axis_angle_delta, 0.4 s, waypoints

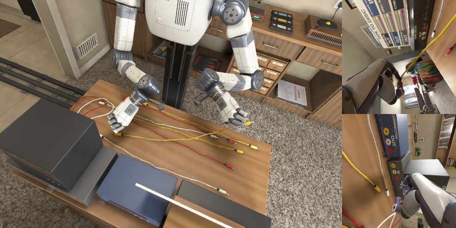R 532 -74 885, 11 -67 -74, 99 17 0, 10, tips 18 29 106, 18 64 108, 6 44 74, -10 40 66, -22 39 60. L 405 417 1014, -6 94 -34, -98 -12 -17, 2, tips 18 -35 106, 18 -57 108, 6 -46 62, -10 -43 56, -22 -42 51. Camera 900 251 1572, -60 -15 -79, -36 93 10

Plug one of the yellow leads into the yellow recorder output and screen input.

right position: 0.4 1.0 -8.5; rotation: -0.14 0.02 0.99 4.5; gripper: 1.0; thumb: 0.0 0.0 0.0; index: 0.0 0.0 0.0; middle: 0.0 0.0 0.0; ring: 0.0 0.0 0.0; little: 0.0 0.0 0.0
left position: 0.0 0.0 0.0; gripper: 0.0; thumb: 0.1 -0.6 -0.3; index: 0.1 0.7 -0.4; middle: 0.0 0.0 0.0; ring: 0.0 0.0 0.0; little: 0.0 0.0 0.0
